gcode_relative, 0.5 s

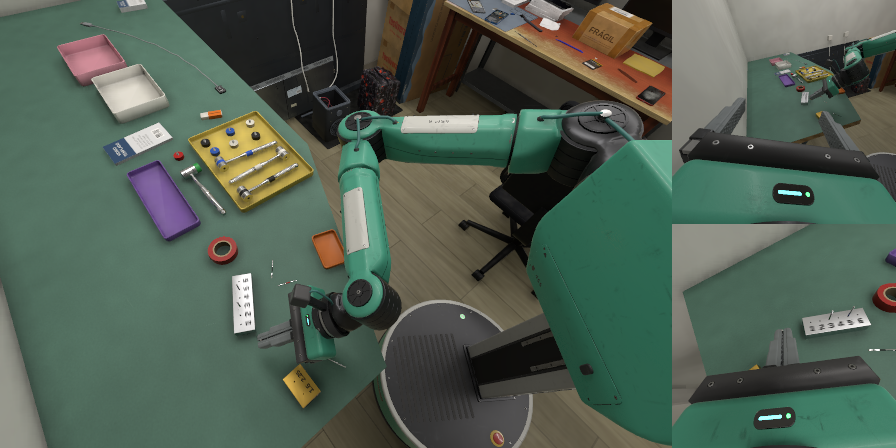R 622 -13 957, 81 10 -57, 13 -99 1, 1. L 600 376 1167, 36 -92 -13, -90 -30 -33, 110. Camera 546 107 1524, -9 -53 -84, -100 7 6

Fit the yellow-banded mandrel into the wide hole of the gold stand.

T1 G91 G1 X-44.3 Y52.2 Z-11.5 A0.0 B0.0 C0.0 S0.0
